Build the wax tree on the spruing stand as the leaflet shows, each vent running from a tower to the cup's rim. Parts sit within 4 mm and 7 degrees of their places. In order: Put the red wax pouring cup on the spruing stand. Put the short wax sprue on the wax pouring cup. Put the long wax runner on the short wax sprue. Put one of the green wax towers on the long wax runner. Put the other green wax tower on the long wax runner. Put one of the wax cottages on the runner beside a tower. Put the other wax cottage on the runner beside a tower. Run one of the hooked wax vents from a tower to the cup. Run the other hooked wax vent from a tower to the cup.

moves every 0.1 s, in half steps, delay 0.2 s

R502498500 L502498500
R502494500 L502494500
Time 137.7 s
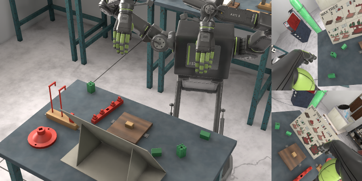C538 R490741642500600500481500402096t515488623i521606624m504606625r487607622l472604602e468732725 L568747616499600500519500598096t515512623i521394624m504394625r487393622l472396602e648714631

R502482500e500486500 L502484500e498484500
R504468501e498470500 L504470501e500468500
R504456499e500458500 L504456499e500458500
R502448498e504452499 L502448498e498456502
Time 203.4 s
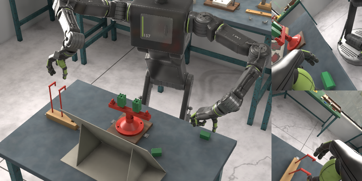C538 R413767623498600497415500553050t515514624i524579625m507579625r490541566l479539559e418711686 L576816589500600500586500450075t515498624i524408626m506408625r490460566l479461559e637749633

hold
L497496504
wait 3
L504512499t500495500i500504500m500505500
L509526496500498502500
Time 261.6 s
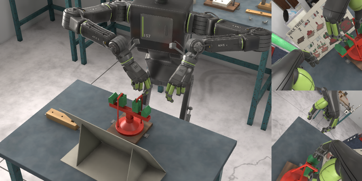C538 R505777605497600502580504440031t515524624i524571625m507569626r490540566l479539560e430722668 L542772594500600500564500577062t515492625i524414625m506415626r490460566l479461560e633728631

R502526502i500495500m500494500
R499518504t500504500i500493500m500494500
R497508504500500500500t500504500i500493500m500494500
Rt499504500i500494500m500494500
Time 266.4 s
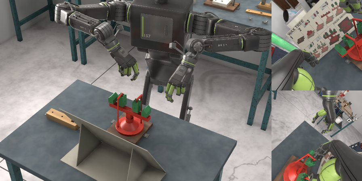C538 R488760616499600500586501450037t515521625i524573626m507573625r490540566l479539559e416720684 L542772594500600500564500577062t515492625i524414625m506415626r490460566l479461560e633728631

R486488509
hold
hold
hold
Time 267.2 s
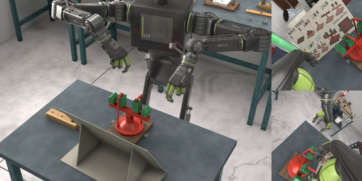C538 R482756619498600500587502450037t515521625i524573626m507573625r490540566l479539559e414720687 L542772594500600500564500577062t515492625i524414625m506415626r490460566l479461560e633728630

hold
hold
hold
hold
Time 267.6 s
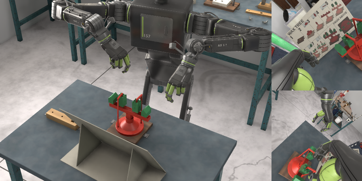C538 R482756619498600500587502450037t515521625i524573626m507573625r490540566l479539559e414720687 L542772594500600500564500577062t515492625i524414625m506415626r490460566l479461560e633728630

done
